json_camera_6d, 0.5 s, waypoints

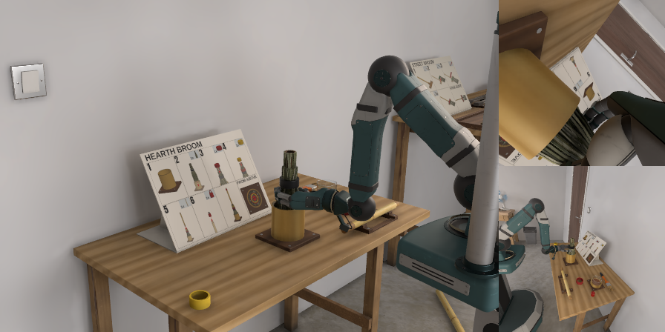R 120 76 1649, -35 -28 89, -94 10 -34, 56, tips 15 12 124, 21 85 125, 4 80 125. Base. Camera 719, 0 -95 -30
{"arm": {"position": [0.120, 0.076, 1.649], "rotation": [-0.010, 0.954, 0.300, -0.936, 0.097, -0.339], "gripper": 0.056, "thumb": [0.015, 0.012, 0.124], "index": [0.021, 0.085, 0.125], "middle": [0.004, 0.080, 0.125]}, "base": [0.000, 0.000, 0.000]}

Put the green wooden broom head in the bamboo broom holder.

{"arm": {"position": [0.122, 0.073, 1.645], "rotation": [-0.007, 0.955, 0.298, -0.936, 0.099, -0.338], "gripper": 0.066, "thumb": [0.015, 0.006, 0.124], "index": [0.021, 0.091, 0.125], "middle": [0.003, 0.086, 0.126]}, "base": [0.000, 0.000, 0.000]}
